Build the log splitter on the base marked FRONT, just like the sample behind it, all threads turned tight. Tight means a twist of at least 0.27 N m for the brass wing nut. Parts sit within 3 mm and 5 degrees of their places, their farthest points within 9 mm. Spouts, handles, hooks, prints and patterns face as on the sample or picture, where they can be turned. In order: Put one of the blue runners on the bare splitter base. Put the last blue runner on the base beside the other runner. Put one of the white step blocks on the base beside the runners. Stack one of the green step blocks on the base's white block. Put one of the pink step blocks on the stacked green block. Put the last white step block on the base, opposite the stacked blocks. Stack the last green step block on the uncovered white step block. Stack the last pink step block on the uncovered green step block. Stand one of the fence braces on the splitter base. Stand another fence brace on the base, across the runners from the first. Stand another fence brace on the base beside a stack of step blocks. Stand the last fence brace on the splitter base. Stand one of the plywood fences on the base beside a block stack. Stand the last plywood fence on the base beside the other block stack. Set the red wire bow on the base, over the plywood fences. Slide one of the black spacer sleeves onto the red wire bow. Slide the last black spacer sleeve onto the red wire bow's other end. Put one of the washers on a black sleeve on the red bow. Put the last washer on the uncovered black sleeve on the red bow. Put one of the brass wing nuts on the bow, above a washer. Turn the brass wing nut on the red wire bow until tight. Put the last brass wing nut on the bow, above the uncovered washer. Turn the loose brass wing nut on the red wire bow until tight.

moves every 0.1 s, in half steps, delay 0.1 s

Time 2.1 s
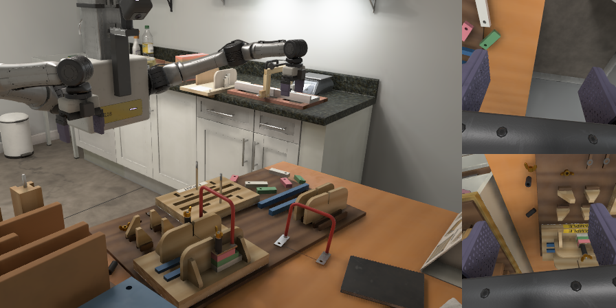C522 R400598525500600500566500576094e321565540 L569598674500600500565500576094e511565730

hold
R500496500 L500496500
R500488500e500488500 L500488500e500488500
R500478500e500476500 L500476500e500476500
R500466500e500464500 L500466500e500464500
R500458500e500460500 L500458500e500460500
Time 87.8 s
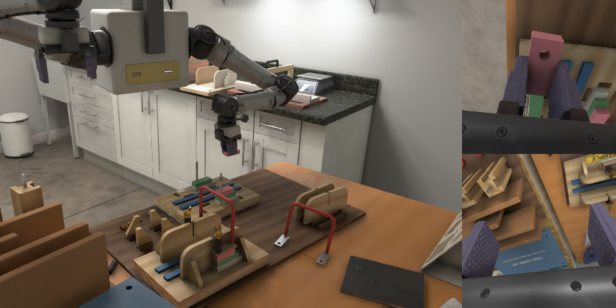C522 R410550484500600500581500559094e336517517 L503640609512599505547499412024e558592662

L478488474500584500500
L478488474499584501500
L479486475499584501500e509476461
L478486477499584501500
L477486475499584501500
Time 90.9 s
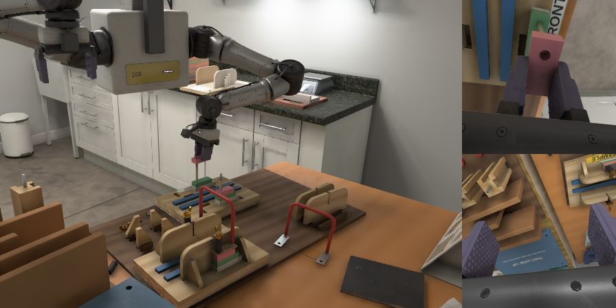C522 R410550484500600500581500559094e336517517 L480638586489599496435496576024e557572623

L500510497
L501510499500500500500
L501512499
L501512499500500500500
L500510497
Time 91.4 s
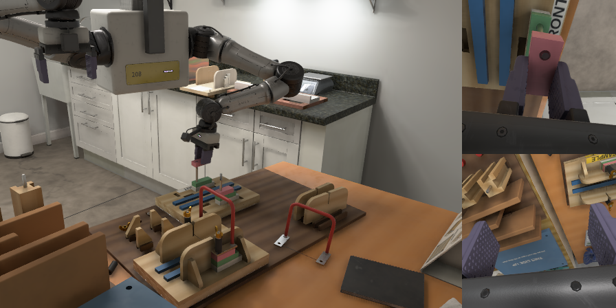C522 R410550485500600500581500559094e336517517 L480641586489599496435496576024e556573623

L500510497
L500510497
hold
hold
L501502499
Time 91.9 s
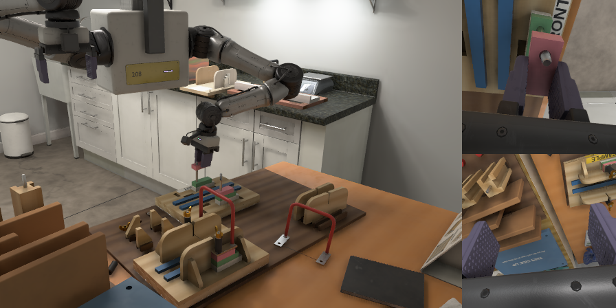C522 R410550485500600500581500559094e336517517 L480643586489599496435496576024e556574623

L501510499494500500500
L500518500492500500500
L500528500492498500500
L500534500
L501540501
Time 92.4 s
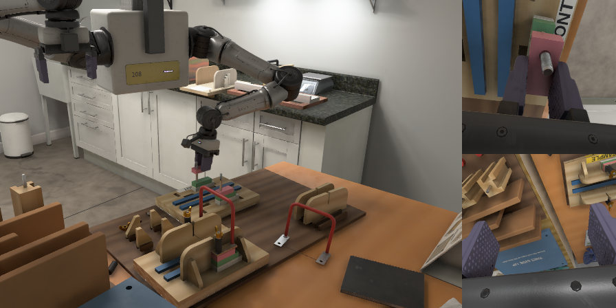C522 R410550485500600500581500559094e336517517 L480649586489599491435500576024e555578625

L500540500
L500532500
L500520500
hold
L500502500
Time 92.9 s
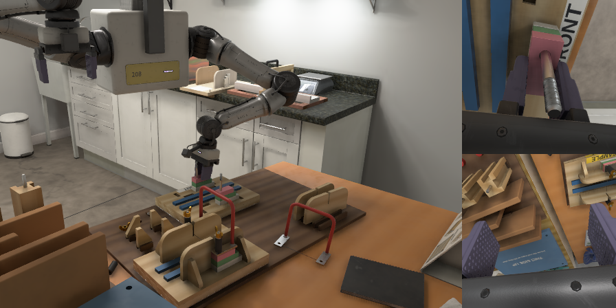C522 R410550484500600500581500559094e336517517 L480656586489599491435499576024e554582625

hold
hold
L500502500500500500510
L500502500500500500509
hold
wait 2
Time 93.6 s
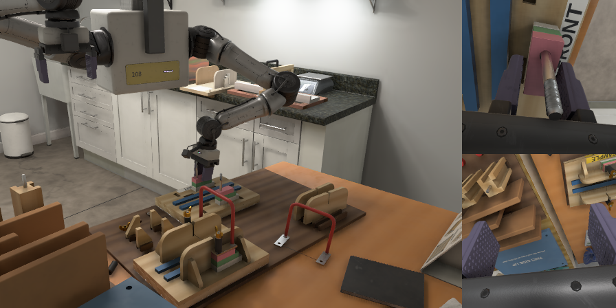C522 R410550484500600500581500559094e336517517 L480656586489599491435499576033e554582625

hold
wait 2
R512514508500516500460 L501480501
R526532516500534500460 L507460501500496500500
R543554524500556500460 L537448507501482499500
R556570531500574500460e533496485 L567448513501466499500
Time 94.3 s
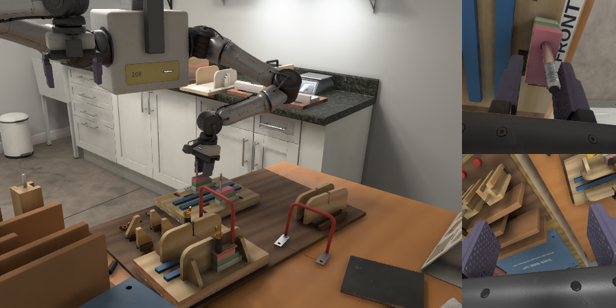C522 R415556487500600500593500538083e339517516 L483649587490599491431499572033e557578628

R564578537500584500460e545492481 L590452521503454497500
R566580537501586499460e549494480 L597456522503450497500
R565582536500586497460 L598460521504448498500
R562584536499584499500e556518473 L600462522506448497500
R556588533500578500500e557528471 L600460522506448497500
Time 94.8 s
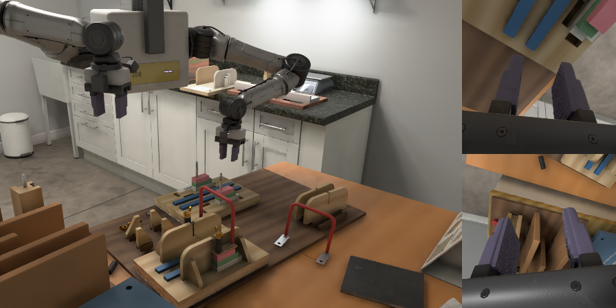C522 R432578497500600500593500462038e353517510 L509637592496599491406500534033e567566651

R550594528501570499500e559524475 L597460522504448498500
R542600523500558500500 L598460524506448500500
R532604519500544500500e546548477 L598460524506448500500
R522606512499528499500e532568478 L597460522506448500500
R510608507499516499500e526562484 L597460522506448500500
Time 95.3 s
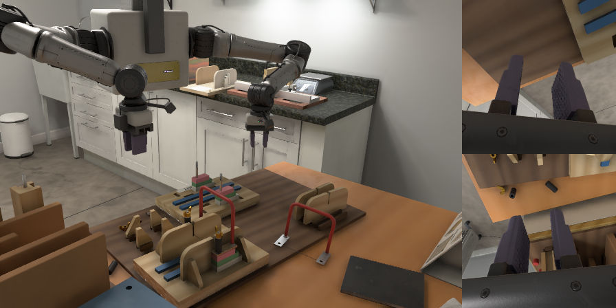C522 R442605503500600500565500424025e366529504 L535626598500600495401499486033e569557671

R503610503 L597462522504448501500
R500610500 L597462522504448501500
R500610500e521576492 L596462521504450501500
R500610500e517580494 L588470520504454501500e494486530
R500608500e521570498 L564488516503466500500e496488516
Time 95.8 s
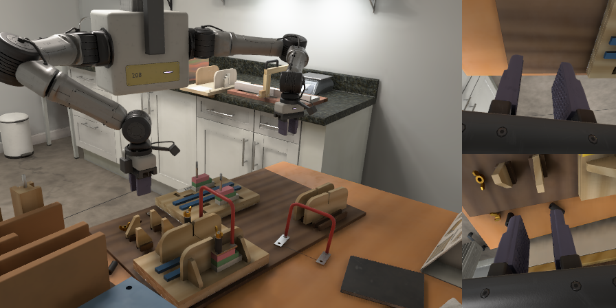C522 R443635503499600500563500422025e373547501 L560617604500600499418499443033e567552684

R501600499e527558500 L539504509503478500500
R499580499e523546502 L517512502
R497550500e514530502 L504504501500498500500
R499522499e507514501
R500508500e503504500
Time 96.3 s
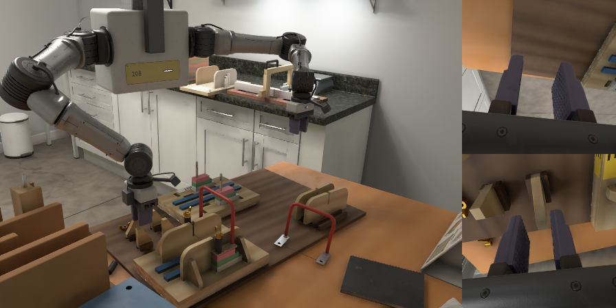C522 R443653503500600500563500422025e378557501 L566617606500600500424500435033e567551685

R500500500
hold
hold
hold
R500516500501498499500
R500534500501494499500
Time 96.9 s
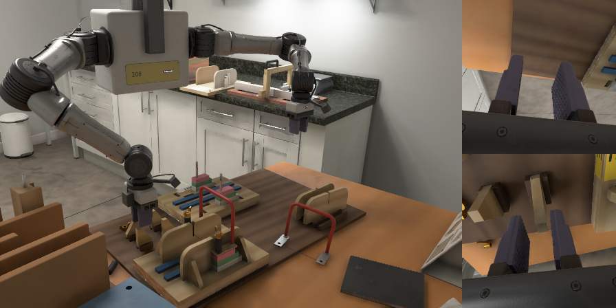C522 R443654503500600500563500423025e378558501 L566617605500600500424500435033e567551685

R501544501500494500500
R501542501500496500500
R500540500
R500532500
R500518500
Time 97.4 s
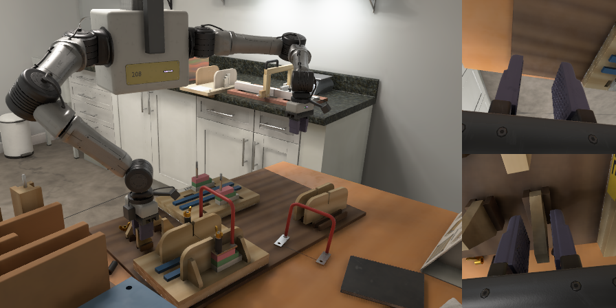C522 R443665504500600500566500425025e381565502 L565617605500600500424500435033e567551685

hold
hold
R499500499500500500475
hold
hold
